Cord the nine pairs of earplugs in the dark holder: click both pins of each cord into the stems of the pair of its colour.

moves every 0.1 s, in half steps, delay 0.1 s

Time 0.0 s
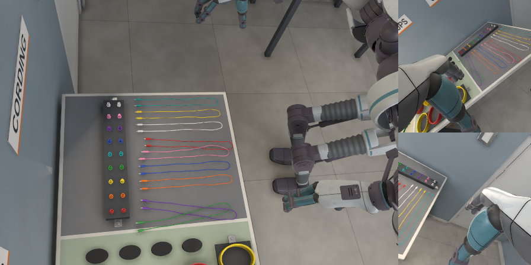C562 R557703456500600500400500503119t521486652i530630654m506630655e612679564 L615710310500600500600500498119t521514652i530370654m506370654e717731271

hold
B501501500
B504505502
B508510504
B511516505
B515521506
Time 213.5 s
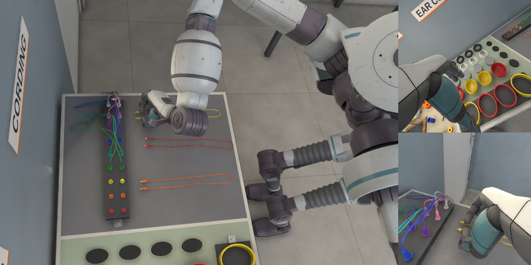C562 R500765396458591500483492598002t524542633i527574635m509555593e547671467 L592705237500600500599500511119t521514652i530370654m506370654e696727210

R500524500
R500516500t500502500i500498500
R499510502t501505500i501495500
hold
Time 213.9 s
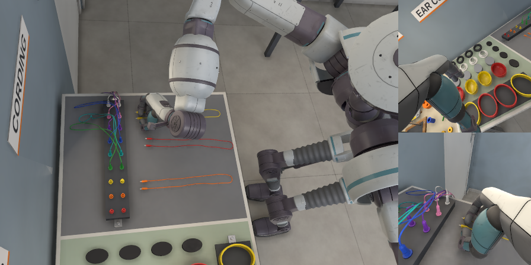C562 R500768396457590500483492598000t524544633i527572635m509555593e546673467 L593705237500600500599500511119t521514652i530370654m506370654e696727210

R499506504t500504500i500496500
R498504506t499503500i500496500
Rt500498500i500501500
Rt500501499i500499499
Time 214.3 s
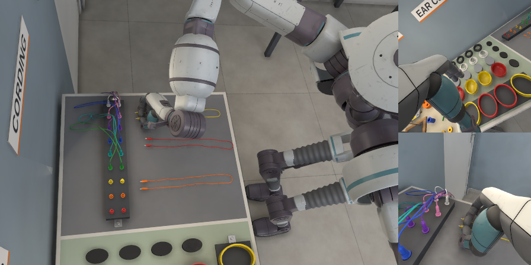C562 R500768396457590500483492598000t524546633i527568635m509555593e546673467 L593705237500600500599500511119t521514652i530370654m506370654e696727210

Rt500503498i500498499m500500496
Rt500504498i500496499
hold
Rt500505498i501496498m500500496
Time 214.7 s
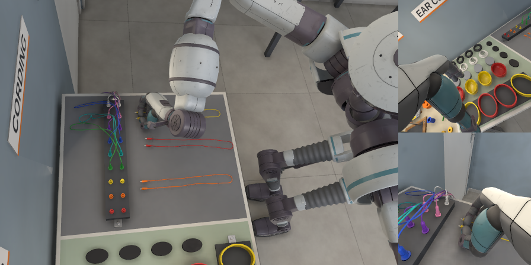C562 R500768397457590500483492598000t525546633i528567635m509555589e546673467 L593705237500600500599500511119t521514652i530370654m506370654e696727210

Rt500506498i501495498m500500496
R500496500t500508497i501494497m500500496
R500484500m500500496
R496468495501496496500i501494497m500500496
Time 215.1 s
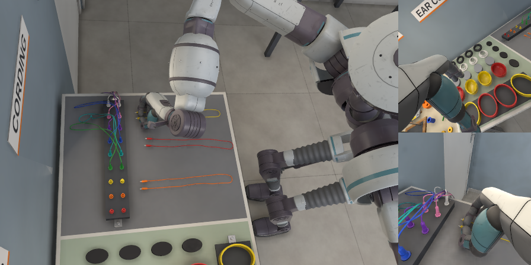C562 R500767397457590500483492598000t524546634i528568635m509555584e547672468 L592705237500600500599500511119t521514652i530370654m506370654e696727210

R495452489501490491500t501505497i501496498m500500496e511460505
R490442476505478482500t500504498i500497499m500500497e512454501
R485440461507464471500m500501498e512452493
R477446448514454461500
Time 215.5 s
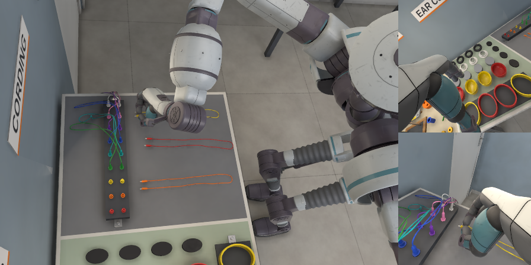C562 R498756392469595497468492594000t524546634i527568635m509555580e549664468 L593705237500600500599500511119t521514652i530370654m506370654e696727210

R474452439518446455500
R472464431526440455500m500500501
R471474425532436456500i501496498
R470486422539434459500t501505497i501495497m500499500
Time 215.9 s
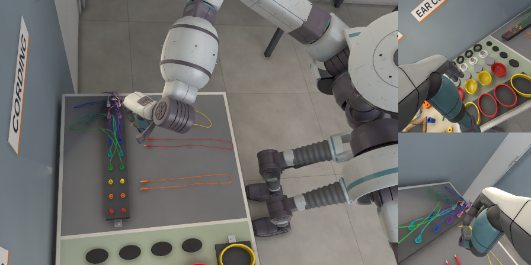C562 R494748379501600509430494571000t524546634i527568635m509556580e547657456 L593705237500600500599500511119t521514652i530370654m506370654e696727210

R471492421543434464500t501506497m500500499
R474498420546434471500t501507497i501494497
R477500420550434476500e494488376
R480502419554434484500t501508496i502493496m500500499e494506383
